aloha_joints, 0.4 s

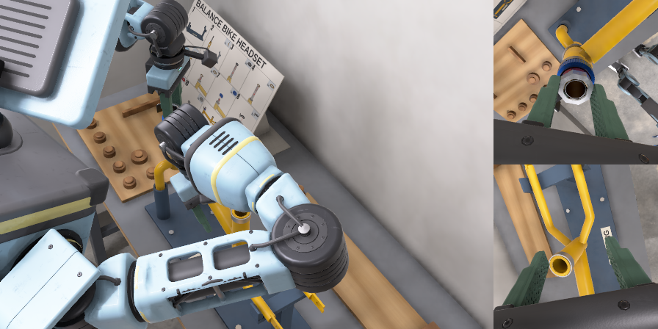R joints 135 45 -97 133 -86 101 16, 382 -219 335, 18 -27 -95, -92 31 -26, 65. L joints 122 20 -85 89 -83 97 4, 510 61 342, 0 -1 -100, -91 -41 0, 35. Torso joints 427. Base. Camera -160 -758 1276, 51 46 -73, 68 -73 2
[2.128, 0.352, -1.481, 1.557, -1.446, 1.697, 0.071, 0.32, 2.361, 0.787, -1.700, 2.328, -1.493, 1.760, 0.282, 0.59, 0.427, 0.000, 0.000, 0.000]

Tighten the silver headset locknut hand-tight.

[2.101, 0.349, -1.445, 1.557, -1.473, 1.730, -0.781, 0.23, 2.361, 0.785, -1.700, 2.328, -1.492, 1.760, 0.284, 0.59, 0.427, 0.000, 0.000, 0.000]
